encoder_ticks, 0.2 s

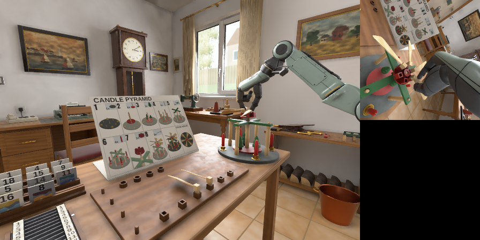R joints -16 3 132 6 -94 -36, 516 148 206, 23 -21 -95, 66 75 -1, 5, tips 20 39 149, 21 74 150, 8 52 89, -13 48 79. Torso joints 670. Camera -105 724 273, 92 -35 -16, -35 -94 -1
1863,2080,3545,2119,973,1636,5,20,39,149,21,74,150,8,52,89,-13,48,79,670

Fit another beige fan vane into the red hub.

1891,2094,3526,2199,962,1547,5,21,39,149,21,74,150,8,52,89,-13,49,79,670
